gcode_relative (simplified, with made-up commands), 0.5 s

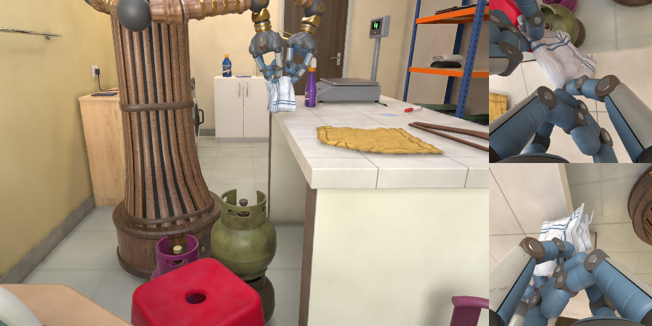R 556 315 978, -3 27 -96, -99 -15 -1, 0, tips 0 -7 176, -26 0 110, -1 13 179, 16 0 142. L 542 407 977, 7 -38 -92, -99 -16 -1, 1, tips 0 5 175, -26 0 111, 2 -15 180, 16 0 142. Camera 1688 -355 1072, -86 41 -31, 44 90 0

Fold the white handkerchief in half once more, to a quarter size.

T1 G91 G1 X-21.8 Y-22.1 Z-3.9 A-0.1 B0.0 C19.1 S0.0
T2 G91 G1 X-51.0 Y-31.8 Z-3.8 A-0.2 B0.2 C19.1 S0.0
